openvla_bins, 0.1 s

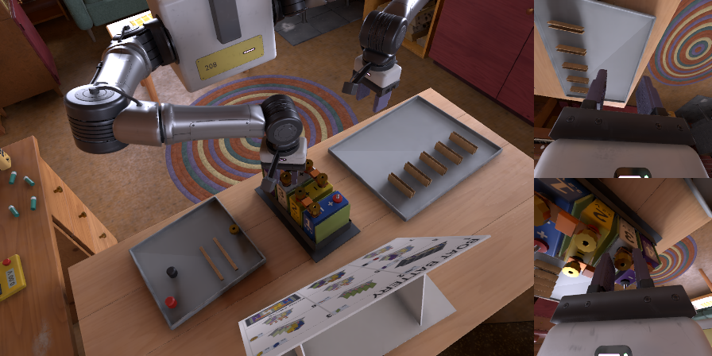R 44 -7 821, 10 61 79, -98 -5 17, 30. L 254 -192 863, 10 61 79, -56 -62 55, 47. Base. Camera 799, -10 -61 -79

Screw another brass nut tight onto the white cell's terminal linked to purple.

128 128 128 124 103 95 81 128 128 128 128 128 128 127 128 128 128
